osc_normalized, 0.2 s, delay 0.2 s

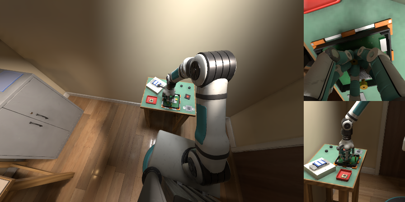R 525 227 51, 0 0 -100, 46 -89 0, 11, tips 0 -13 146, 11 -6 146, 11 7 146, -8 13 146, -15 -1 146. Camera 7 210 834, 48 16 -86, 31 -95 0

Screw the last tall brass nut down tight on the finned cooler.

[0.000, 0.001, -0.001, -0.001, 0.003, -0.013, 1.00, 0.000, 0.000, 0.000, 0.008, 0.001, 0.013, -0.005, 0.006, 0.000, 0.000, 0.000, 0.000, -0.009, 0.036, 0.004]
